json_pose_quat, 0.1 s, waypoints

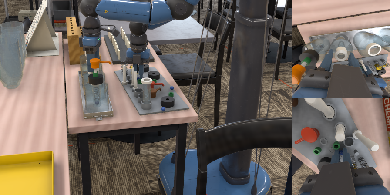R 364 -31 25, 0 0 -100, 94 -34 0, 14. L 563 103 141, 0 0 -100, -32 -95 0, 51. Base. Camera 664 1560 697, -19 -88 -43, -98 20 1
{"right": {"position": [0.364, -0.031, 0.025], "rotation": [0.001, -0.818, -0.575, -0.001], "gripper": 0.014}, "left": {"position": [0.563, 0.103, 0.141], "rotation": [0.000, 0.987, -0.161, 0.000], "gripper": 0.051}, "base": [0.000, 0.000, 0.000]}

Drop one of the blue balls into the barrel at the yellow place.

{"right": {"position": [0.363, -0.031, 0.036], "rotation": [0.001, -0.822, -0.569, 0.001], "gripper": 0.012}, "left": {"position": [0.563, 0.103, 0.142], "rotation": [-0.001, 0.987, -0.163, 0.006]}, "base": [0.000, 0.000, -0.001]}
